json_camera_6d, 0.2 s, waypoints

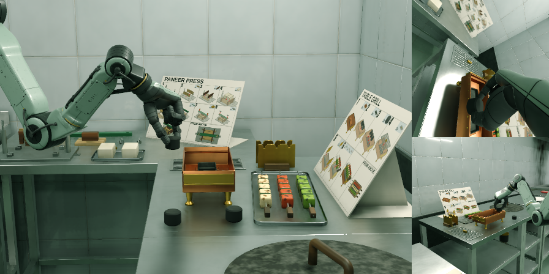R -97 -2 1613, 34 94 1, 54 -21 82, 20, tips 20 29 148, 22 83 150, 8 54 76, -14 52 68. Base. Camera 529, -1 -97 -23
{"arm": {"position": [-0.097, -0.002, 1.613], "rotation": [-0.771, 0.274, 0.575, 0.536, -0.209, 0.818], "gripper": 0.020, "thumb": [0.020, 0.029, 0.148], "index": [0.022, 0.083, 0.150], "middle": [0.008, 0.054, 0.076], "ring": [-0.014, 0.052, 0.068]}, "base": [0.000, 0.000, 0.000]}

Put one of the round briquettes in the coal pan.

{"arm": {"position": [-0.080, -0.019, 1.634], "rotation": [-0.681, 0.248, 0.690, 0.662, -0.196, 0.724], "gripper": 0.005, "thumb": [0.022, 0.056, 0.140], "index": [0.025, 0.056, 0.142], "middle": [0.008, 0.053, 0.076], "ring": [-0.014, 0.052, 0.068]}, "base": [0.000, 0.000, 0.000]}
